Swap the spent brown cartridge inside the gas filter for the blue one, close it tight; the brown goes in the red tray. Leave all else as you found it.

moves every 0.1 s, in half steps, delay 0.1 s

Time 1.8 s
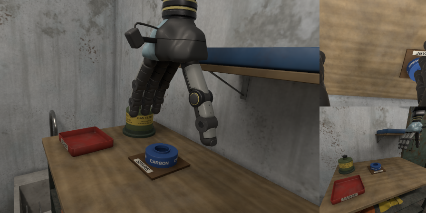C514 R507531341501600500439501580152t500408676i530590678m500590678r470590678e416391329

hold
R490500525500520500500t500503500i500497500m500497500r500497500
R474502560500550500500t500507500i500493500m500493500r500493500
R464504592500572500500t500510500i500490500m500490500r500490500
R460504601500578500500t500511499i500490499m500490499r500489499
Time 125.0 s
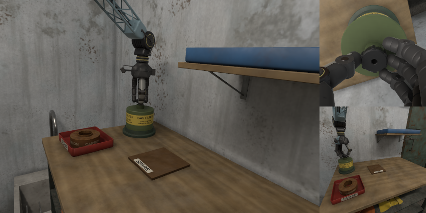C514 R479554489500600500501500600039t500470676i530524678m500532679r470523677e416433409

R498500499498602499500t500503499i500501500m500495499r500501500
R497500500498600499500t500504499
R499500502498600499500m500494499
R499500502501602498500t500505499i500499500m500493499r500499500
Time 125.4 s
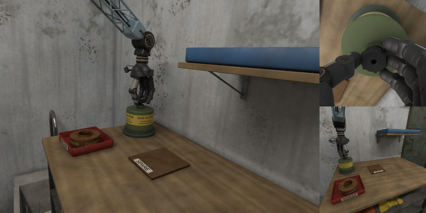C514 R479554489500600500565500576039t500470676i530525678m500533679r470524677e410433413

R499500502500602500500
R499500502498602499500t500506499
R499500502498602499500t500505499
R500500503498600499500t500504499m500494499e466514527
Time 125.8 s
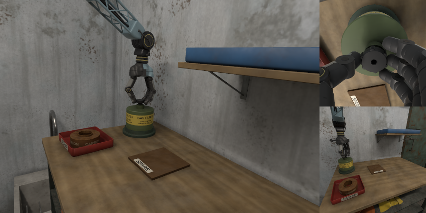C514 R479554490500600500599500515039t500470676i530524678m500532679r470523677e404434418

R500500503500598500500t500503499i500501500r500501500
R500500503498596499500m500495499
R500500503498598499500t500502499r500502500
R500500503498598499500i500501500
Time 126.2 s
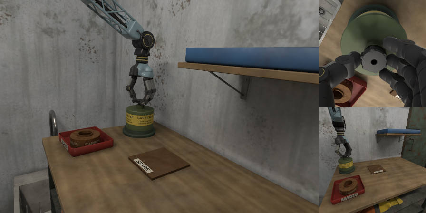C514 R479554490500600500586500450039t500470676i530525678m500532679r470524677e399437423

R500500503501598498500t500503499
R502500501501596498500t500505499i500499500m500493499r500499500
R502500501500596500500t500507498m500493498r500498499
R503500502498596499500i500498500m500492498r500498500
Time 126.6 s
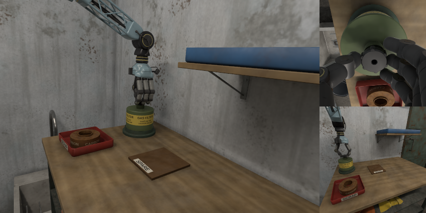C514 R479555491500600500536500407039t500470676i530524678m500533679r470524677e395440427

R503500502498598499500
R503500500500596500500t500505499
R503500500500570500500t500503499m500492498
R500498500500534500500i500501500m500493498
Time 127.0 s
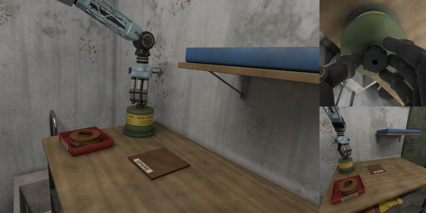C514 R480555491500600500475500403039t500471676i530523678m500533679r470523677e391443430

Rt500502499r500501500
R500500500
Rm500493499
Rt500502500m500495499
Rt500501500m500499500
Rt500499500m500501500
R500502500i500501500
Rt500499500i500502500m500501500r500501500
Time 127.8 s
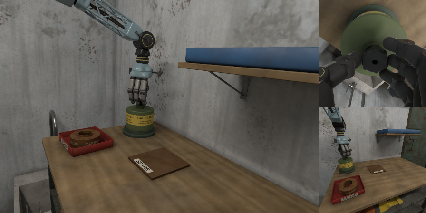C514 R480555491500600500472500404041t500470676i530524678m500535679r470524677e391443430

Rt500498500m500501500r500502500
R501500498500490500500t500496500i500504500m500504500r500504500e496502502
R500498497500456500500t500492500i500510500m500507499r500511500
R500498497500422500500t500490500i500513500m500509499r500514500
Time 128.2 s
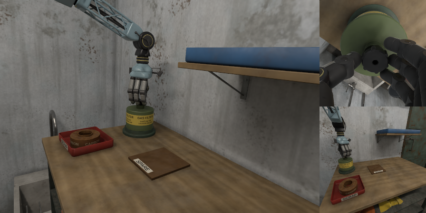C514 R480555491500600500474500403044t500469676i530526678m500536679r470525677e391443430

R500498497500406500500m500505499
R500498497502402501500m500501500
R496500499502402501500m500498500
R498498499502402501500m500497500
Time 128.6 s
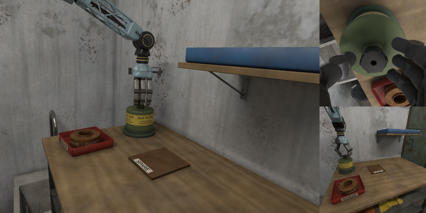C514 R479555490500600500540500408060t500459676i530539678m500543678r470539678e395439426

R498498499500404500500t500499500m500497500
R501500498500404500500
R498502499500404500500
R501498498502404501500
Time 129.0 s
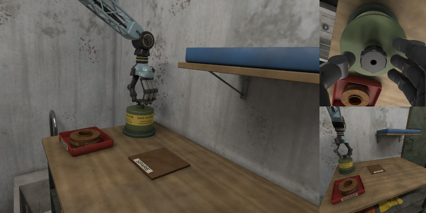C514 R479555490500600500588499453058t500459676i530539678m500540678r470539678e400436422

R500498497502402501500e523490482
R500500497500402503500
R498502499499400502500
R501498498500400500500
